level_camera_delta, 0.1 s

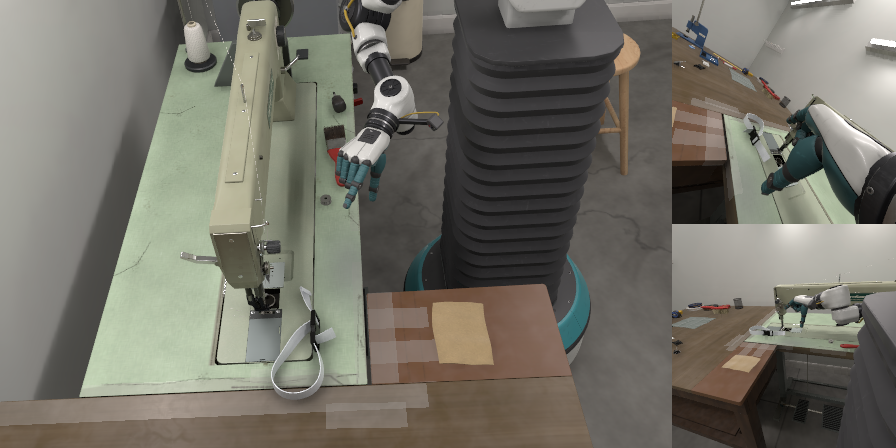R -13 914 958, -24 83 -50, -42 -55 -72, 72, tips 15 -12 123, 15 106 124, 6 44 74, -10 40 66, -21 39 60. Camera 1081, -5 71 70, 100 7 0

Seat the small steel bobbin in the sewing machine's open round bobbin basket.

R481527530500525475499t500500500i500500500m500500500r500500500l500500500
